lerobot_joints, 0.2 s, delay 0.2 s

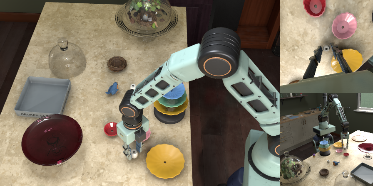R joints -4 35 -5 112 5 33 31, 485 -5 35, 0 0 -100, -59 -81 0, 37. Torso joints 441. Base. Camera 304 623 1143, 16 -62 -77, -97 -24 0
{"j1.pos": -3.8, "j2.pos": 35.4, "j3.pos": -5.3, "j4.pos": 111.7, "j5.pos": 5.4, "j6.pos": 33.2, "j7.pos": 31.3, "grip.pos": 27, "t1.pos": 441.0, "forward.pos": 0.0, "left.pos": 0.0, "turn_left.pos": 0.0}

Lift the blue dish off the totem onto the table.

{"j1.pos": -3.9, "j2.pos": 34.0, "j3.pos": -5.4, "j4.pos": 111.8, "j5.pos": 5.3, "j6.pos": 34.3, "j7.pos": 31.4, "grip.pos": 29, "t1.pos": 441.1, "forward.pos": 0.0, "left.pos": 0.0, "turn_left.pos": 0.0}
